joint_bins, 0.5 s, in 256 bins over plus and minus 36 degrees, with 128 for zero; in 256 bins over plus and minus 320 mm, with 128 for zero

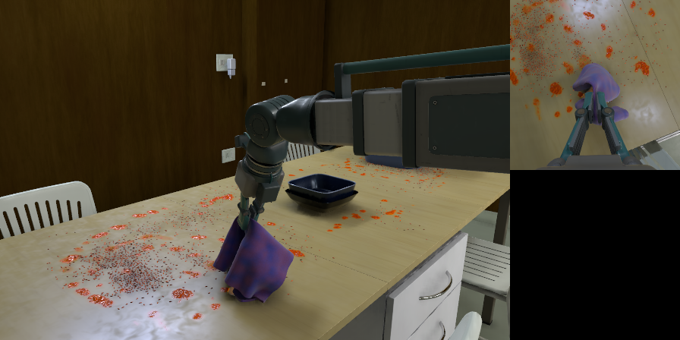R joints 2 84 48 48 -9 -59 -159, 700 -54 139, 42 -15 -89, -34 -94 0, 5. Torso joints 659. Base. Camera 167 476 437, 67 -69 -26, -72 -70 0

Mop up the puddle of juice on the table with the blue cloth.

129 104 130 130 125 152 135 0 128 128 128 128
